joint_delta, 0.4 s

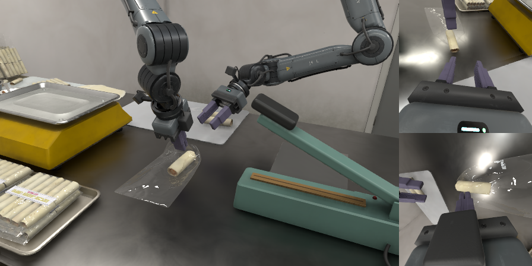R joints 72 -1 -112 47 -77 22 56, 437 -40 72, -43 4 -90, 89 -10 -43, 2. L joints 16 33 -102 110 56 -32 -161, 288 -11 79, 72 -47 -52, -55 -84 -1, 45. Torso joints 618. Base. Camera 1076 210 433, -86 -27 -43, -30 95 1

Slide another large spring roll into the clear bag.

R500500499499499501500498 L560596449563341560536500 B500500500
